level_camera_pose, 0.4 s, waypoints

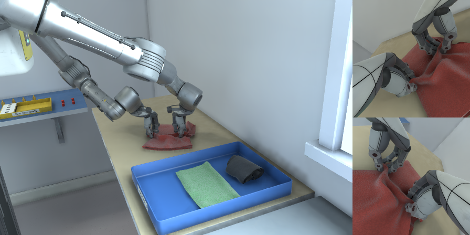R -18 552 1204, -1 100 2, -31 -2 95, 6, tips 17 40 132, 24 64 134, 6 61 134, -11 59 131. L -141 552 1212, 2 100 2, -44 3 -90, 6, tips 18 -45 134, 25 -67 135, 7 -68 135, -11 -58 130. Base. Camera 571, -2 37 93, 100 6 0
R495638551499600502469498595006t500500500i500500500m500500500r500500500 L465638553502600502456503410006t500500500i500500500m500500500r500500500 B500500500

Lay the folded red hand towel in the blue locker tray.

R496636551499600502469498595000t501521491i498487496m500491497r500499501 L464636553501600501456502410000t503473488i498516495m499511496r500496501
